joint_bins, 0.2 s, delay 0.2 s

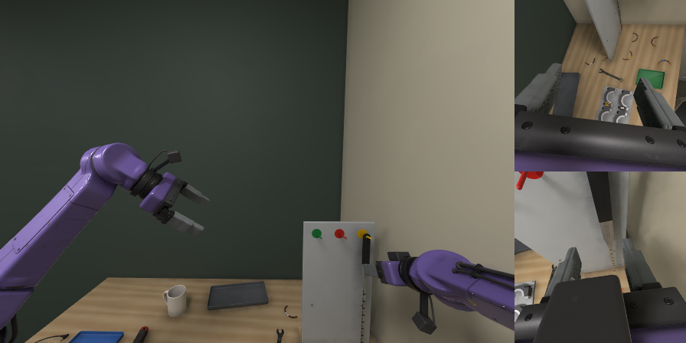R joints 150 -6 12 79 44 -18 -42, 717 -56 381, 78 37 -51, 43 -90 0, 56. L joints 151 76 85 92 84 110 -72, 441 364 565, 64 -46 -61, -75 -52 -40, 94. Torso joints 771. Base. Camera 131 42 703, 89 46 -7, 46 -89 0

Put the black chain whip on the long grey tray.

108 123 120 100 126 117 140 152 128 128 128 128 128 128 128 255 128 128 128 128
